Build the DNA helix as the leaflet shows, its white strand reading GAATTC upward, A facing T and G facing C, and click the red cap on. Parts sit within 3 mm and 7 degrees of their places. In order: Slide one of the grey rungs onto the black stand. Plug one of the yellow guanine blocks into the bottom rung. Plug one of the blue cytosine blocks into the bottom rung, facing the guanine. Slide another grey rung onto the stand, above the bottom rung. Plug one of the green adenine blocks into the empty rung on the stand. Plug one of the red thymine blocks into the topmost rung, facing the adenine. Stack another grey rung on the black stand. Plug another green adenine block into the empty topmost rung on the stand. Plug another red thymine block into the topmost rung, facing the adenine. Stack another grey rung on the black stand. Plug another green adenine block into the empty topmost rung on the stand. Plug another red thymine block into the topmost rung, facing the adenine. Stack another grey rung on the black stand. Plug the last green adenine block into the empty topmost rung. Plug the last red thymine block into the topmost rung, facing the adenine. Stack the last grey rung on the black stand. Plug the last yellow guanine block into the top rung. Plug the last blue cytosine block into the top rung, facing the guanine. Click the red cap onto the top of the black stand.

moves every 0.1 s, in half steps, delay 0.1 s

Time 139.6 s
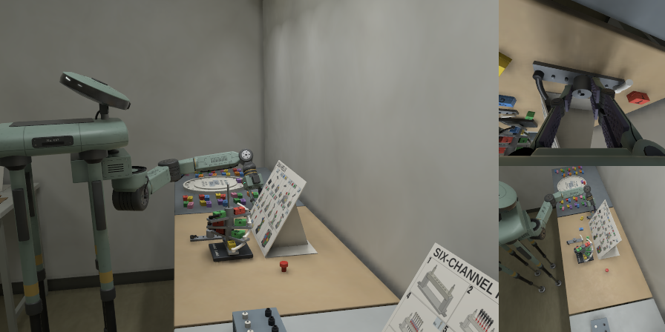C512 R506654739524585453589500545030e404611749

hold
hold
R500498500
R500484500
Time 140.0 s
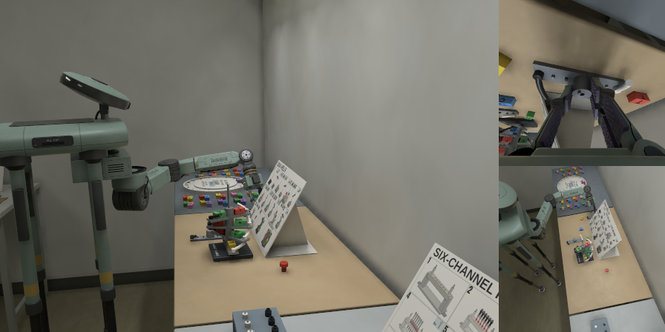C512 R506654739524585453589500545030e404611749

R500466500
R500452500
R500448500
R500466500
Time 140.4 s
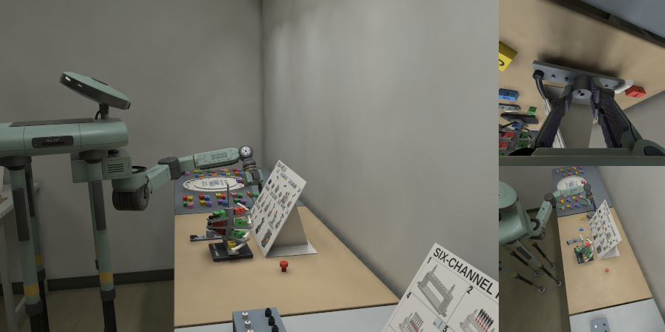C512 R506647739524585453589500545029e404608749

R500488500
hold
hold
R490488503502512500500
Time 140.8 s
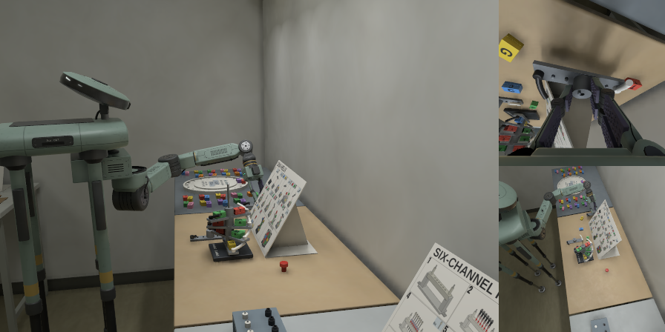C512 R506643739524585453589500545029e405606748

R481478508504528502500
R467478514508552503500
R456486517510570503500
R448492518512584501500e540476481
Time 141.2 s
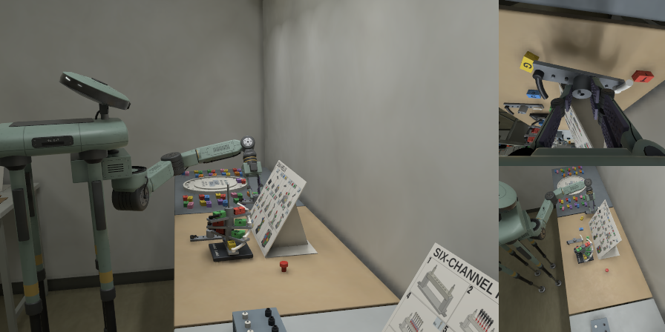C512 R501639741510587452598499518029e408604747

R445494516514590500500e528450477
R447492512514594498500e520440478
R451490508512594497500e508448483
R454492503509596495500e495464491
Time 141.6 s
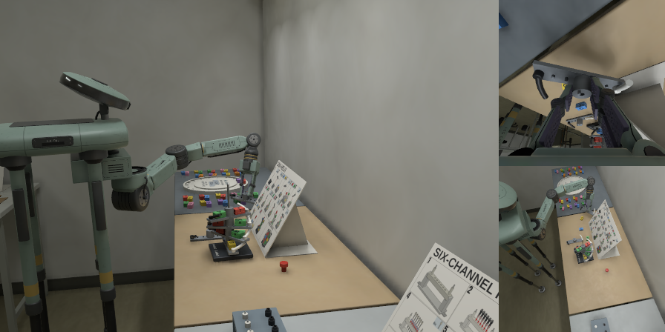C512 R490638744481591464588499453029e415595743

R458492499507596493500e486476498
R463490492505596493500
R468486485503594494500
R473484477501596494500
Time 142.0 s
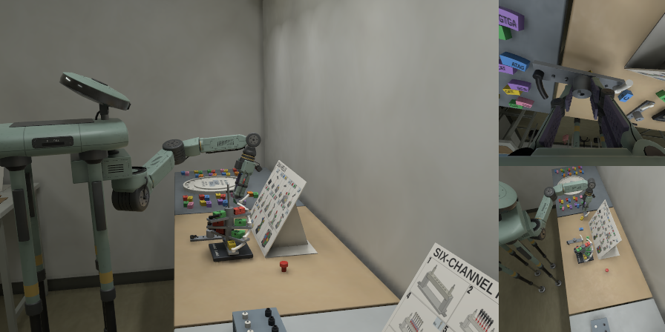C512 R481636743468594488536500407029e412589742

R479482470499594494500
R484478462498592496500
R489474453498594498500
R492472445498594498500
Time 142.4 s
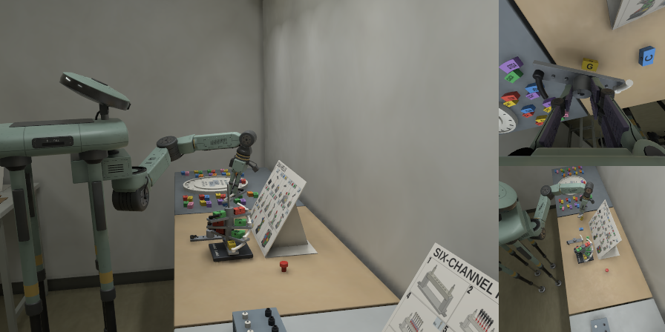C512 R477632735472595510467500406029e406585742

R493468438498592500500
R496466432498590500500
R500464426498588502500
R501460419500588502500e500468486
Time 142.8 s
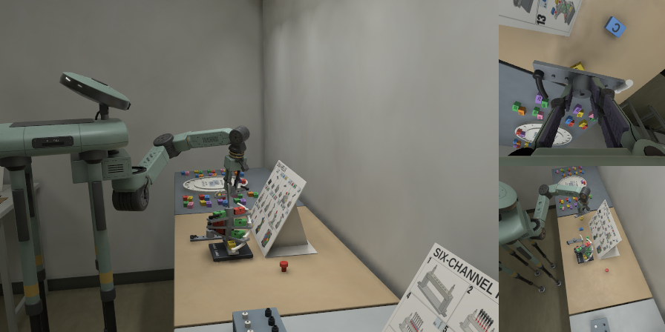C512 R476625722485596525414500449029e403583742

R502456413502586502500e500458480
R502452409502582500500e510472483
R503452405502580500500
R503450401504578500500
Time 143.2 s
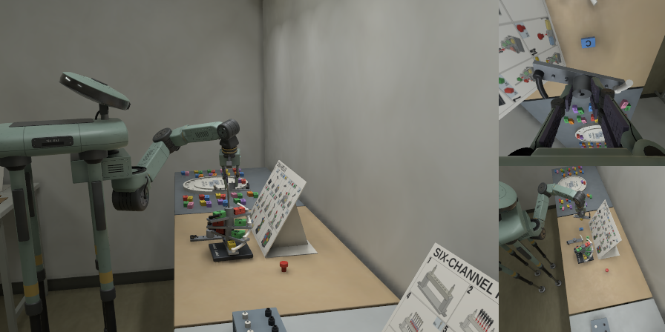C512 R476615702504595531401501510029e404576739

R501448401506574499500
R501446399508570497500
R500446397506568495500
R498444394506568495500
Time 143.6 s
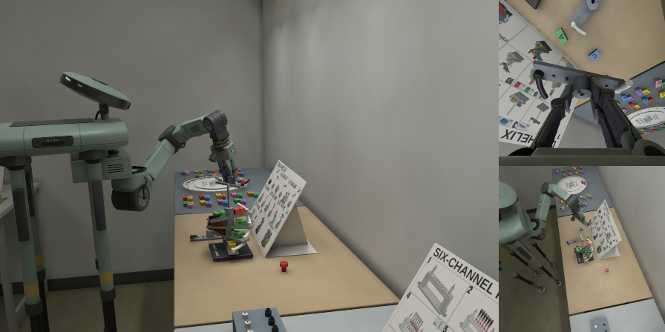C512 R477603681522593529421500561029e412573734

R498444394505566493500
R498444392505562491500
R498446392503560492500
R495448388503562490500
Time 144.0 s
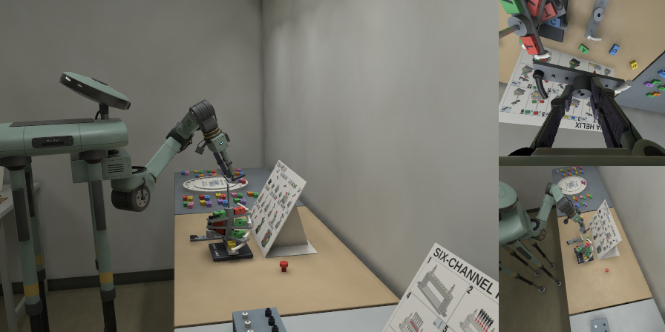C512 R476591657539590518459499591029e422569726

R495452388501560490500e559500453
R496462394499556490500e559506453
R495476404499548490500e548506458
R496500432499534492500e529508475
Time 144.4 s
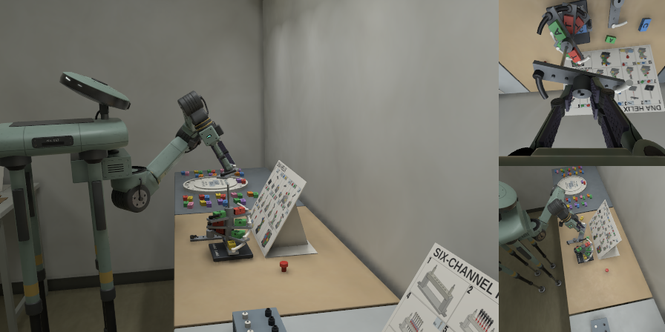C512 R476582634549587500501500600029e434568716

R497516458499520494500
R500516484498508498500
hold
hold
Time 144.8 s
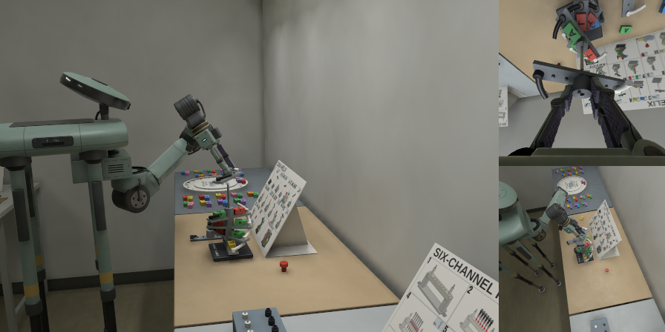C512 R475584626552585493514500599029e438569712

R500500500500500500500
R500502500
R500508500
R498516502
R498516502
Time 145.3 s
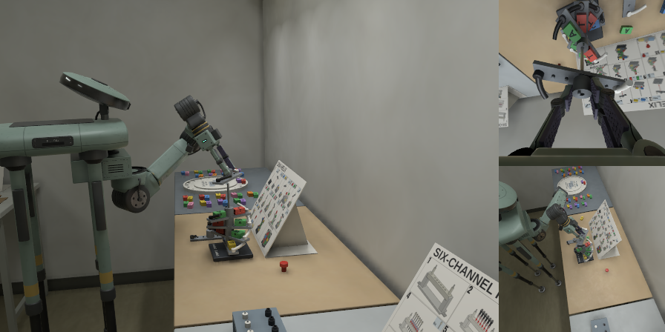C512 R475585626552585493514500599029e438570713

R500514500
R500514500
R500514500
R500520500
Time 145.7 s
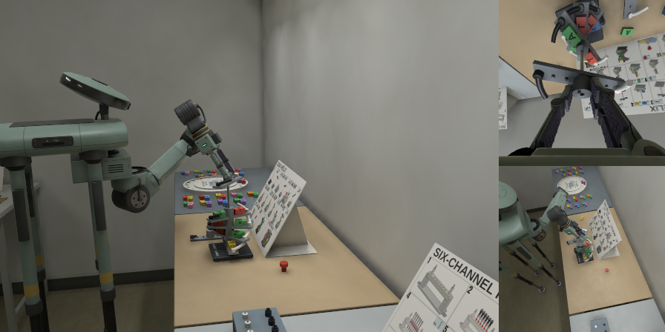C512 R475589626552585493514500599029e438571714

R500528500
R500542500
R500556500
R500564500
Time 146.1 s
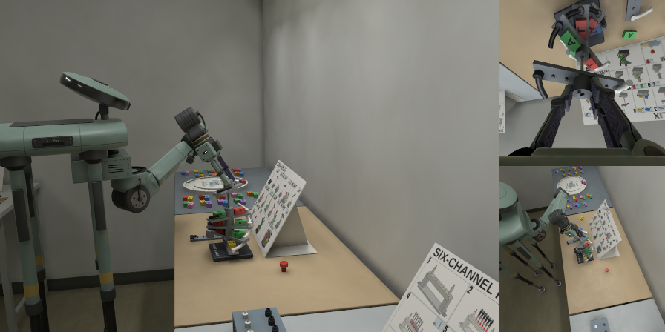C512 R475596626552585493514500599029e439573715

R500562500
R498546500
R498526500
R500516500
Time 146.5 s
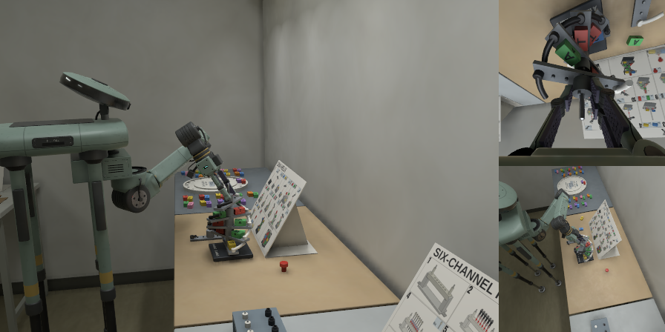C512 R475608626552585493514500599029e440578718

R500512500
R500508500
R500506500
hold
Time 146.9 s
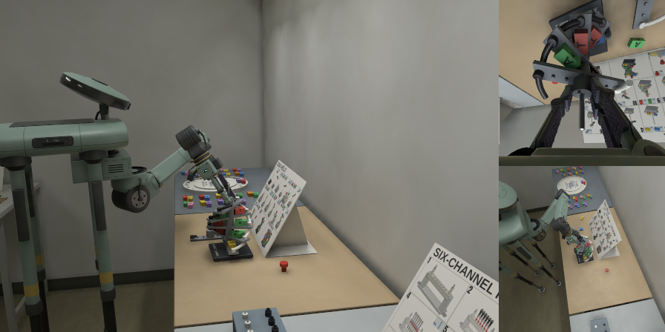C512 R475610626552585493514500599029e440579718

hold
R500502500500500500515
hold
hold
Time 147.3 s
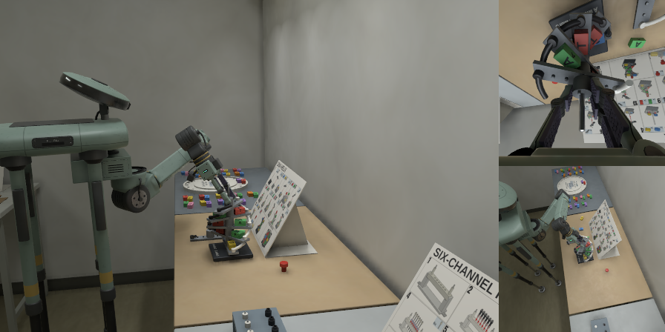C512 R475611626552585493514500599031e440579718

hold
hold
hold
R498496500
R490482503
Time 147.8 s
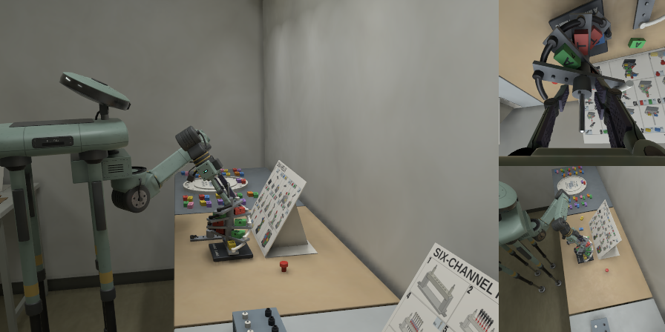C512 R475611626552585493514500599044e440579718

R479464506500498500492
R466444518500494504500
R462436537501486508500
R474454571500466520500e468482520
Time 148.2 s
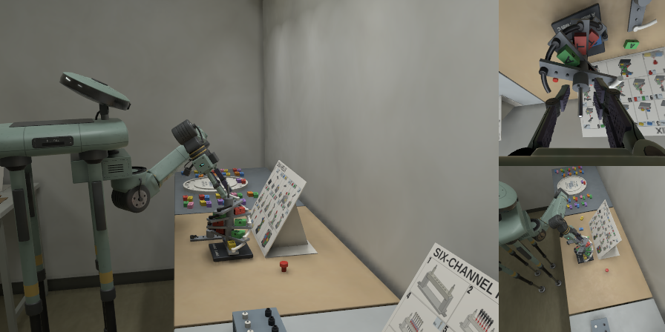C512 R470602629551586494511500599036e436575719

R491484600499448530500
R506510608496436537500
R516528603492430537500
R524548586488426536500
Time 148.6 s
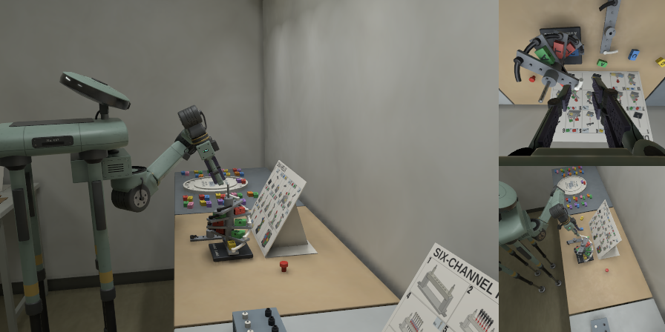C512 R468598646534594506479501598037e430574724

R532564567483426532500
R538578550481428526500
R543588539480428522500
R544596531480430516500
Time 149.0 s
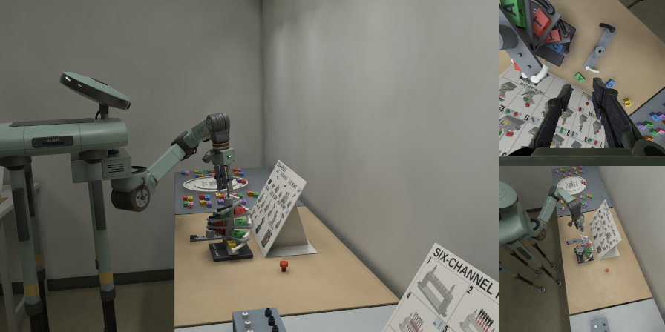C512 R474611661506600505431501572037e425580731

R543600527479434512500
R539594522483444506500
R532584517486454504500
R523570509490466501500
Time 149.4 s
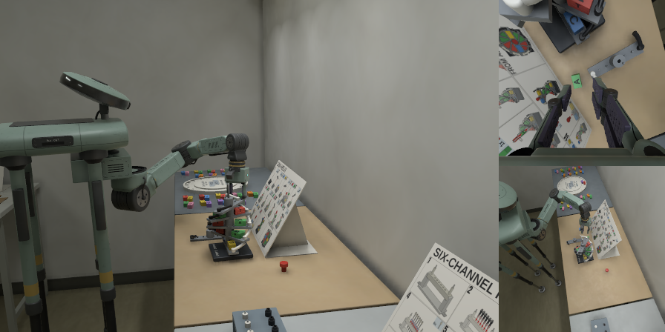C512 R483632667496599490405499531037e424591737

R513550505494482499500
R504524502498492498500
hold
R500500500500500500500
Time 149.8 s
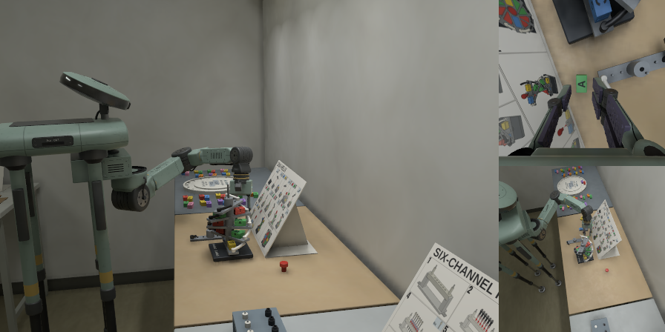C512 R486644669498599485401500514037e423597739

hold
R500502500
R500518500
R500536498500502500500
R500544498
